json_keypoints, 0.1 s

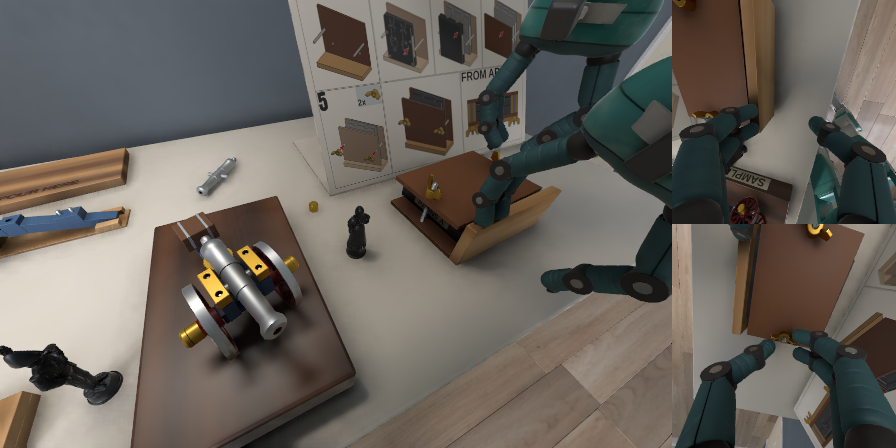R 513 -117 94, 0 1 -100, 50 86 0, 18, tips 0 -18 145, 12 17 146, -12 17 147. L 365 -107 63, 18 16 -97, -72 -65 -25, 56, tips 0 37 146, 12 -36 146, -12 -36 146. Base. Head 15 45. Camera 185 21 226, 68 18 -71, 26 -97 0
{"right": {"points": [512.9, -117.8, 213.6, 502.9, -133.6, 93.5, 522.1, -100.5, 93.7], "thumb": [0.0, -18.3, 145.3], "index": [11.5, 17.0, 146.4], "middle": [-11.5, 17.2, 146.9]}, "left": {"points": [343.2, -126.6, 179.2, 338.1, -131.6, 53.6, 392.4, -82.5, 72.1], "thumb": [0.0, 36.5, 145.7], "index": [11.5, -36.3, 146.5], "middle": [-11.5, -35.9, 146.3]}, "base": [0.0, 0.0, 0.000], "head": [0.263, 0.787]}

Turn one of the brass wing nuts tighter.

{"right": {"points": [513.7, -119.5, 212.7, 510.2, -137.9, 92.7, 516.0, -100.1, 92.8], "thumb": [0.0, -18.5, 145.3], "index": [11.5, 16.6, 146.3], "middle": [-11.5, 16.4, 146.0]}, "left": {"points": [346.4, -123.1, 167.2, 338.2, -130.0, 42.3, 391.4, -82.5, 57.4], "thumb": [0.0, 36.4, 145.6], "index": [11.5, -30.8, 146.8], "middle": [-11.5, -35.8, 148.3]}, "base": [-0.1, 0.0, 0.000], "head": [0.265, 0.785]}
